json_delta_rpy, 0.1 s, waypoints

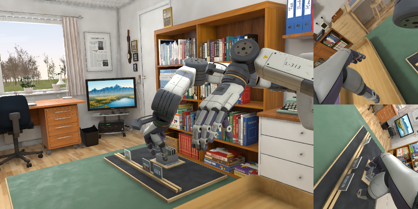R 576 -367 92, -26 0 -97, -1 -100 0, 35, tips 15 12 125, 15 80 125, 6 44 74, -10 40 66, -22 39 60. L 595 -100 207, 0 0 -100, -100 0 0, 96, tips 15 12 123, 21 -106 124, 4 -106 125, -13 -107 122, -28 -104 102. Camera 1044 306 382, -57 -81 -14, -82 58 -4

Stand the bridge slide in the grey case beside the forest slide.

{"right": {"position": {"x": 14.2, "y": 11.9, "z": -4.1}, "rotation": {"roll": 0.1, "pitch": 0.8, "yaw": -0.3}, "thumb": {"thumb_x": 0.1, "thumb_y": -0.1, "thumb_z": 0.0}, "index": {"index_x": 0.0, "index_y": 0.2, "index_z": 0.0}, "middle": {"middle_x": 0.0, "middle_y": 0.0, "middle_z": 0.1}, "ring": {"ring_x": 0.0, "ring_y": 0.0, "ring_z": -0.1}, "little": {"little_x": 0.1, "little_y": -0.1, "little_z": 0.1}}, "left": {"position": {"x": 0.1, "y": 0.2, "z": 0.2}}}
